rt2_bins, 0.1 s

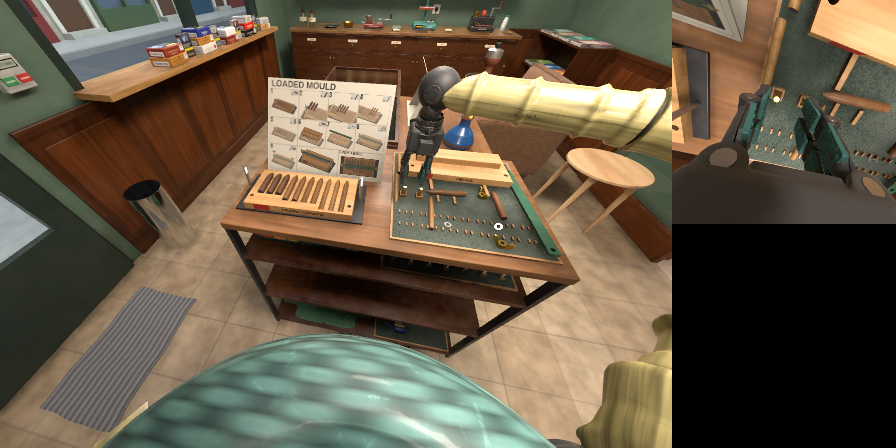R 713 -145 90, 0 0 -100, -5 -100 0, 42. Camera 129 10 493, 66 9 -74, 13 -99 0

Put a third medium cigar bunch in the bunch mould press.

0 127 105 129 128 128 128 159
